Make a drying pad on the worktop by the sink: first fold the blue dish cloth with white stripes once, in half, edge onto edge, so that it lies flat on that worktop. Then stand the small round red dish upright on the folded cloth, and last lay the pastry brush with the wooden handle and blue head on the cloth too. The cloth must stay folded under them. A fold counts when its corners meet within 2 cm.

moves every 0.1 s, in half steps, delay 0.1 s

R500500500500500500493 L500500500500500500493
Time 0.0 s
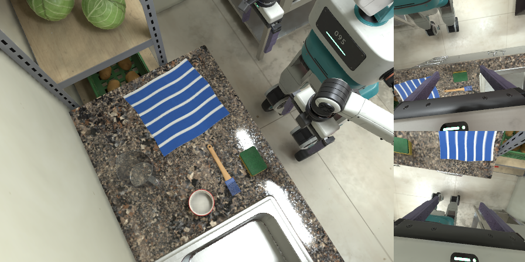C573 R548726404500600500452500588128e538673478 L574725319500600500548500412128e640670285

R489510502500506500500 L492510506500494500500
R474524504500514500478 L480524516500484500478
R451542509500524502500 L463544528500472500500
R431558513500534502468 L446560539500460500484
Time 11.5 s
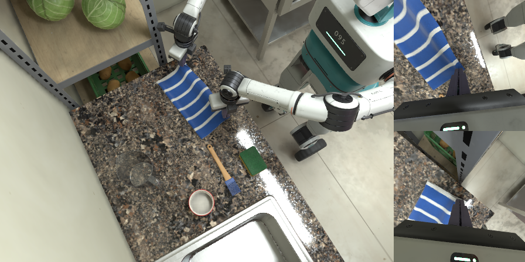C573 R481777408488599505551501586002e526695467 L524777352498600500597502523002e590689320

R507514506 L507514504
hold
L500500500
hold
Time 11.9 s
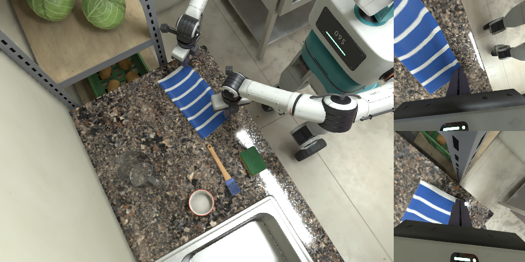C573 R483781409489599506551501586002e526696469 L525781353499600500597501523008e589690320

hold
hold
hold
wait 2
R500478500 L500478500
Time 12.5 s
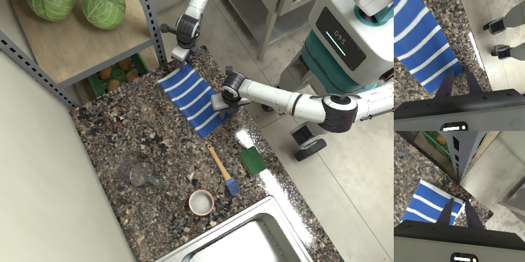C573 R483781409489599506551501586036e526696469 L525781353499600500597501523036e589690320

R500454500 L500456498500500502503
R500442500 L497442487500496502500
R500442500 L491440469501488504516
R500452500 L477452439502468509500e526470475
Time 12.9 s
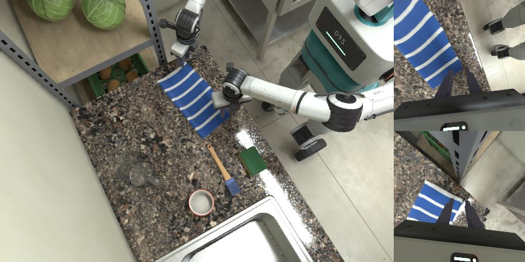C573 R483772409489599505551501586036e527693470 L525773352498600500597502525037e591686319

R500464500 L471466413503450513513
R500474500 L464472397504444517500
R500476500 L462474391504444519514
R500476500 L462478389502442517500
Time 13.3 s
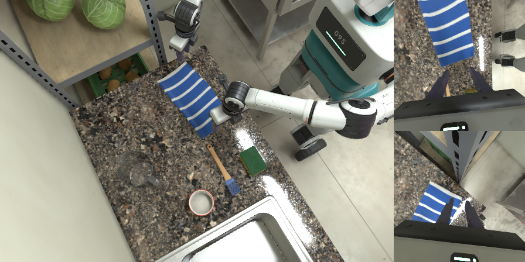C573 R483764409489599506551501586036e528690470 L519764335488599500584509554065e597681312

R500478500e505484497 L464482391504442517511
R500480500 L463488395506446518500e516518467
R500482500 L466492398508450518512
R500486500 L467496402512452517500
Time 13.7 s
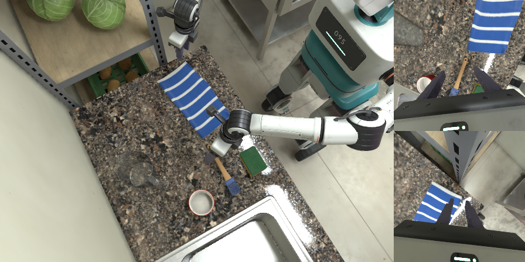C573 R483759409489599506551501586036e529687470 L511760311476597497551516584090e601683305

R500486500 L467498404512452517512
R500486500 L464502406512452519500
R500488500 L466504406512454519510
R500490500 L468504408512456517500
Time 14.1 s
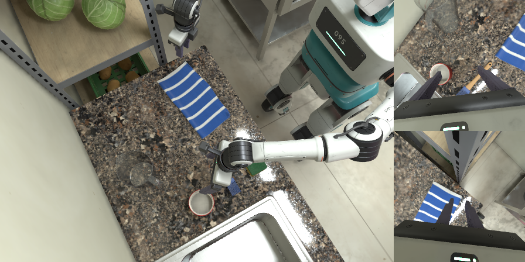C573 R483756409489599506551501586036e529686470 L503760289465594495515511598114e601689300

R500490500 L470504415512460517504
R500492500 L478504435509468514500
R500494500 L483502457504478509500
L490500479501490504500
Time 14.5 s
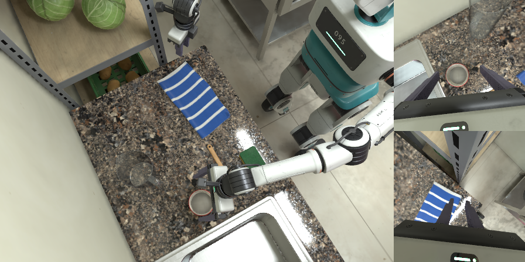C573 R483753409489599506551501586036e530686470 L497761271456589492484501599128e598698301

hold
hold
hold
L500518500
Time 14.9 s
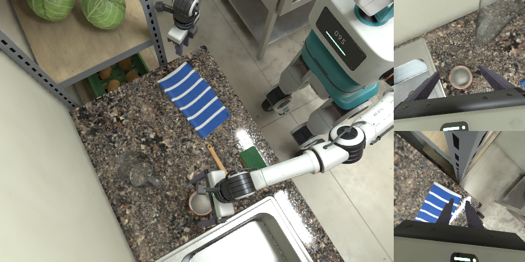C573 R483753409489599506551501586036e530685469 L496761269455589491480500598128e597700302

L500540500
L502556500
L500560498
L500552500
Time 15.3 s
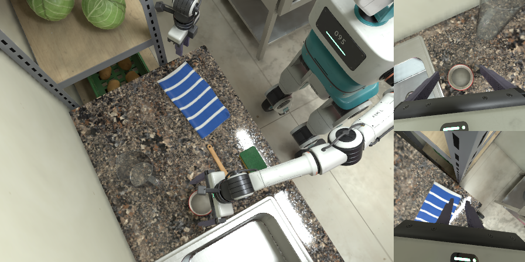C573 R483753409489599506551501586036e530685469 L496768269455589491480500598128e597703301

L500540500
L500530500
L500524500
L500512500
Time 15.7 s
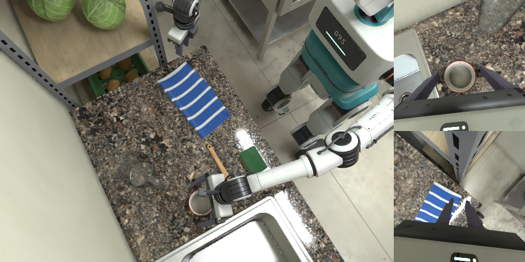C573 R483753409489599506551501586036e530685469 L496778269455589491480500598128e597708301

L500504500
hold
L500500500500500500460
L500500500500500500460
L500500500500500500460
hold
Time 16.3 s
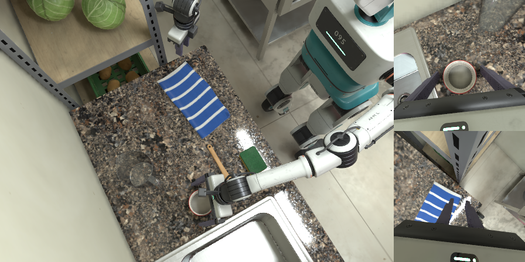C573 R483753409489599506551501586036e530685469 L496779269455589491480500598128e597709301

hold
hold
L500500500500500500460
L500500500500500500474
hold
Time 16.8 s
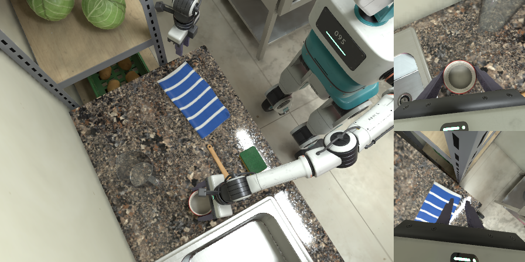C573 R483753409489599506551501586036e530685469 L496779269455589491480500598089e597709301

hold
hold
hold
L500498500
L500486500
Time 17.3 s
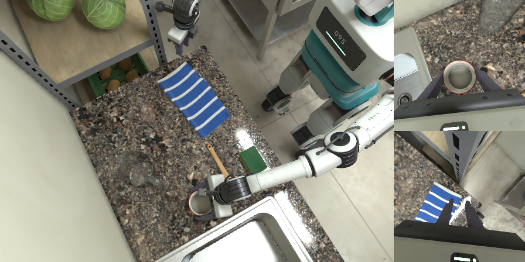C573 R483753409489599506551501586036e530685469 L496779269454589491480500598089e597709301

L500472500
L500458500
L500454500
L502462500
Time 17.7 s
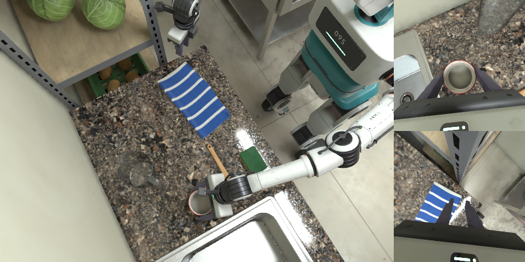C573 R483753409489599506551501586036e530685469 L496774269454588491480500598090e597706300

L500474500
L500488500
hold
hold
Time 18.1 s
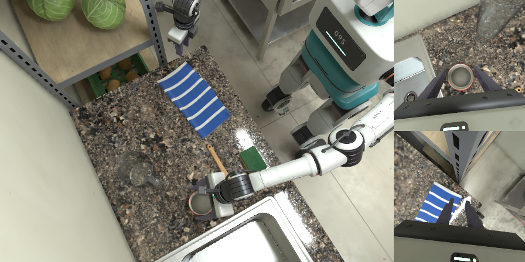C573 R483753409489599506551501586036e530685469 L496768269455589491480500598090e598703300

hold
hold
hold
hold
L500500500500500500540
